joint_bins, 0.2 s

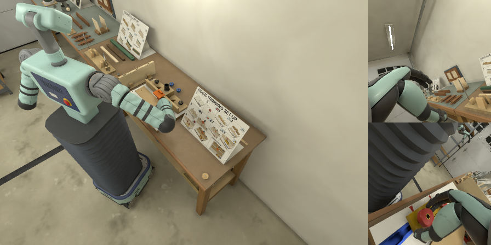R joints 6 65 -47 107 101 -50 -57, 255 -264 64, 1 -1 -100, 6 100 -1, 46, tips 13 10 104, 20 69 105, 6 69 105. L joints -30 18 46 106 102 -23 -35, 253 618 252, 78 14 -61, -46 -54 -71, 60, tips 12 -3 104, 18 -76 105, 4 -76 105. Torso joints 407. Base. Camera -430 -868 1182, 53 29 -80, 47 -88 0

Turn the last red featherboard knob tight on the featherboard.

156 118 113 109 162 69 82 146 128 128 128 128 128 128 128 128 128 128 128 128 128 128 128 128 192 128 128 128 128 128 128 128 128 128 128 128 128 128
